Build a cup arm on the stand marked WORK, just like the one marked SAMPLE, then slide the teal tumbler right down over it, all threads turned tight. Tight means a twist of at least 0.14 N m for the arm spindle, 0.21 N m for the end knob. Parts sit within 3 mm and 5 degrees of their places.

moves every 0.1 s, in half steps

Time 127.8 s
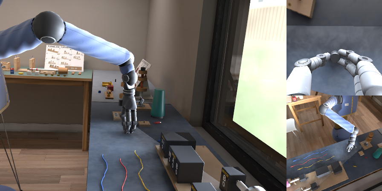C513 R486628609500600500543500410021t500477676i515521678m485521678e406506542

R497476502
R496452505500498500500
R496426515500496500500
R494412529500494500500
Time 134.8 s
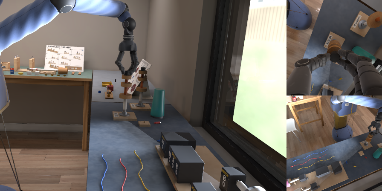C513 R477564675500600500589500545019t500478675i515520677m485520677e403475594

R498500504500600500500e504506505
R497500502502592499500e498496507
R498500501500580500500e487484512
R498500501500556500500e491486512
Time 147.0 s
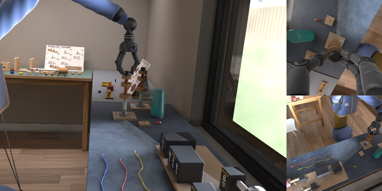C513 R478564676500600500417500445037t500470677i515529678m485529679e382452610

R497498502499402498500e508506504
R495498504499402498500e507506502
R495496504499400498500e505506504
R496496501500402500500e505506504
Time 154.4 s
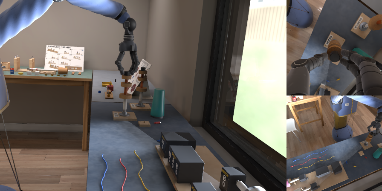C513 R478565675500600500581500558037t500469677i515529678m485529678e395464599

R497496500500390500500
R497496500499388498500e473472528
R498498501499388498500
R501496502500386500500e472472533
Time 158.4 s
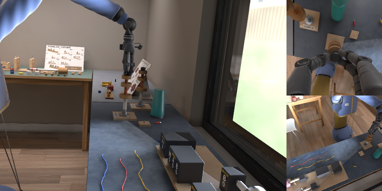C513 R478565676500600500521500402020t500478676i515520678m485520678e385454606

R500496503500612500500t500525489i500482493m500479492
R498496501500616500500t500527487i500480491m500476490
R498496501500614500500t500529486i500479491
R498496501500612500500
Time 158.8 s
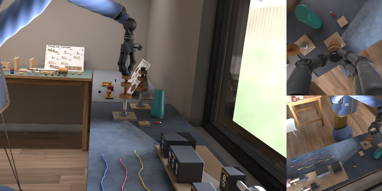C513 R478565676500600500451500413019t500478676i515520677m485520678e392461601

R498496501500610500500m500476490
R498496501500608500500
R496496501500606500500e526532495
R497496502500604500500
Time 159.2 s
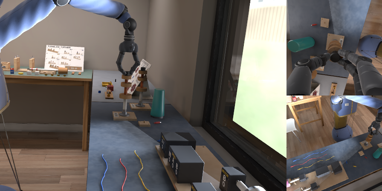C513 R478565676500600500401500483019t500478676i515520677m485520678e398468597

R497496502500604500500
R496496501500606500500
R497496502500606500500e520528497
R497496502500602500500
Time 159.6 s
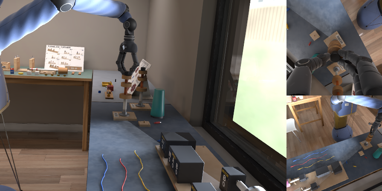C513 R478565675500600500412500548019t500478676i515520677m485520678e402474595

R497494502500598500500e511518502
R497494502500596500500e502508503
R497494502500598500500e502504506
R497494502500596500500e504506505
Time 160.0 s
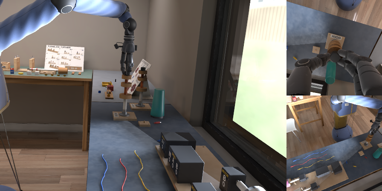C513 R478565675500600500474500597019t500478676i515520677m485520678e403476594

R497496502502596499500e502504503
R497496502502596499500e501500504
R497494502500598500500e502502506
R498494504500598500500e505506506
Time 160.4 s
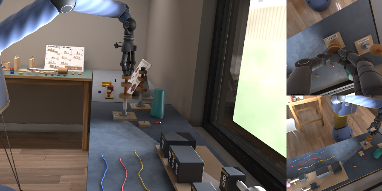C513 R478565675500600500543501590019t500478676i515520677m485520678e403475594

R498494504502598499500e505506504
R498494504502596499500e502504503
R498494504502598499500e504504505
R498494504500598500500e502504506
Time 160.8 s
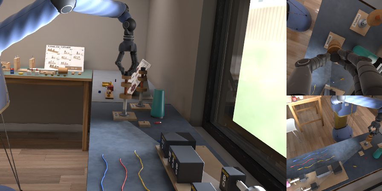C513 R477565675500600500591500541019t500478676i515520677m485520678e403476594

R500494503500598500500e504506505
R500494503502588499500e498494507
R498494501502576499500e484476512
R498494501502552499500e482474513
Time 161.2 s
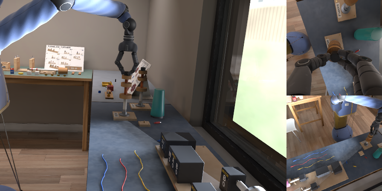C513 R477565676500600500598500482019t500478676i515520677m485520678e402473595

R498494501500526500500
Rt500526488i500481492m500477490
Rt500523490i500483494m500479492
Rt500521491i500485494m500481492
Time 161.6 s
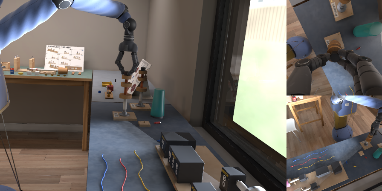C513 R477565676499600500597501476019t500478676i515520677m485520678e400471596

Rt500511496i500492497m500490497
Rt500501500i500499500m500499500e496494508
Rt500499500i500501500m500501500
R497496502499498498500t500498500i500503500m500503500e491488512
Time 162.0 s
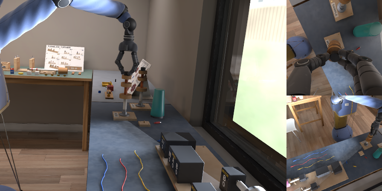C513 R478565676500600500597500476023t500476677i515521678m485521679e399470596

R497498502499486498500t500497499i500504499m500504499e488488511
R496496501500462500500t500495500i500506500m500508500
R497496500500436500500t500494500i500506500m500507500
R499498498500414500500t500497500m500504500
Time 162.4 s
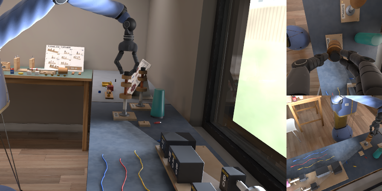C513 R477564675500600500600500502034t500471676i515527677m485528678e396467598

R498498501500398500500
R498496501500394500500
R497496502499390498500e477474522
R497496500499388498500
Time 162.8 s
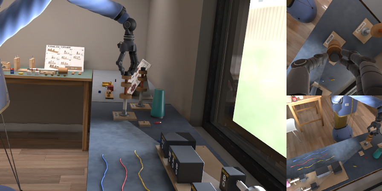C513 R478565675500600500564500577037t500470676i515529678m485529678e392461601

R498496501500386500500e472470529
R498498501500384500500i500500501
R500496500500386500500
R498496501500394500500e474478529
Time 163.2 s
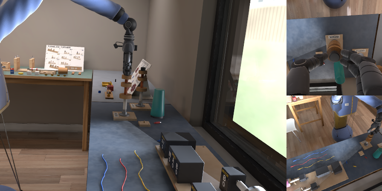C513 R478564675499600500486500599037t500470676i515529678m485529678e385455607

R498496501499398498500
R498496504499400498500e492494516
R500496503500400500500e507508502
R501500502500400500500e509510498
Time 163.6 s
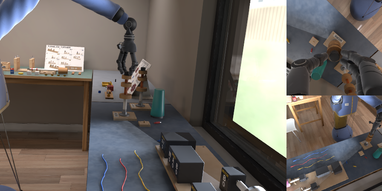C513 R478564675500600500423500564037t500470676i515529678m485529678e382452610

R498500501500400500500e507506502
R498496504500400500500e505506504
R498496504499402498500e505506504
R497498502499402498500e505506504
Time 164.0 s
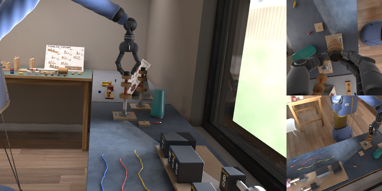C513 R479565676500600500400500497037t500470676i515529678m485529678e382452610

R495498504500400500500e507506502
R497496502500400500500e507506502
R498496504500400500500e506506505
R497496502499400498500e506506505
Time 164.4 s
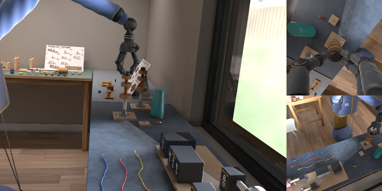C513 R478564676500600500427500431037t500470676i515529678m485529678e382452610

R495498504499400498500e507506502
R494498502500400500500e507506502
R496498501500400500500e505504504
R497496502500400500500e505506504
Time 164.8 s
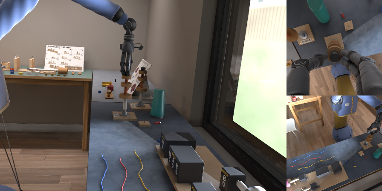C513 R478565676500600500492500400037t500470676i515529678m485529678e381451610

R495496504499400498500e507506502
R495496504499400498500e507506502
R496498501500402500500e507506502
R497498500498410501500e507506502
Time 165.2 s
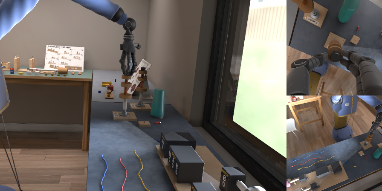C513 R478565676500600500552500415037t500470676i515529678m485529678e381451610

R497496500500422500500e507506502
R497496502500446500500e507506502
R496498501500474500500
hold
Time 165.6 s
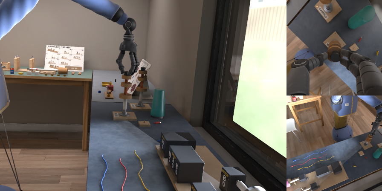C513 R477565676500600500582500443037t500470676i515529678m485529678e381451610

hold
R498496501
Rt500504501i500494500m500495500
hold
Rt500504500i500494499m500495500
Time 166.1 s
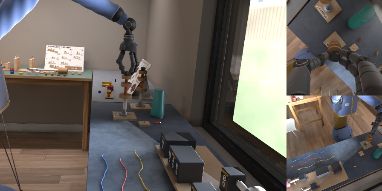C513 R478564676500600500582500442030t500472677i515525679m485526678e381451609

Rt500506500i500494500m500495500
R497498502499502498500t500506500i500494500m500495500
Rt500502500m500495500
R497498502500514500500t500506497i500496498m500495498e516516495
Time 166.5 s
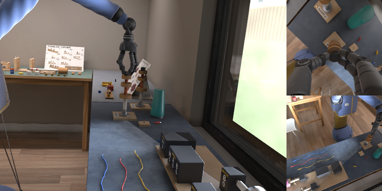C513 R478564676500600500581500441023t500476677i515521679m485522679e381451610

R498498501500534500500t500517493i500487495m500487495
R498498501500562500500t500528487i500479490m500479491
R498496504500588500500t500530486i500477490m500478491
R500496503500602500500t500530486m500478491
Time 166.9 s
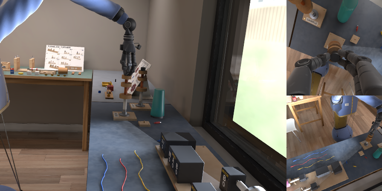C513 R478565676500600500542500409019t500478676i515519678m485521677e386455606

R500496503500608500500
R500496503500608500500
R498496501500608500500m500477491
R498496501500608500500
